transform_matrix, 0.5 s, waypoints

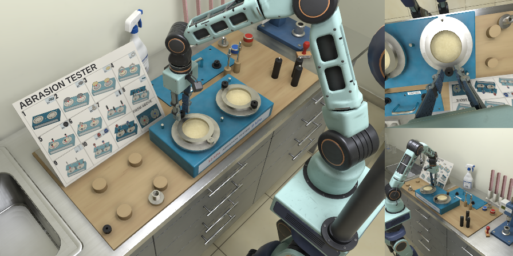R 499 132 143, -1 0 -100, -14 99 0, 33. Base. Camera -91 670 1002, 46 -46 -76, -70 -72 1
matrix: -0.990 -0.139 -0.007 0.499 -0.139 0.990 -0.003 0.132 0.007 -0.002 -1.000 0.143; gripper: 0.033
base: 0.000 0.000 0.000

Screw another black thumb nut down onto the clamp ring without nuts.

matrix: -0.991 -0.136 -0.007 0.499 -0.136 0.991 -0.003 0.132 0.007 -0.002 -1.000 0.143; gripper: 0.018
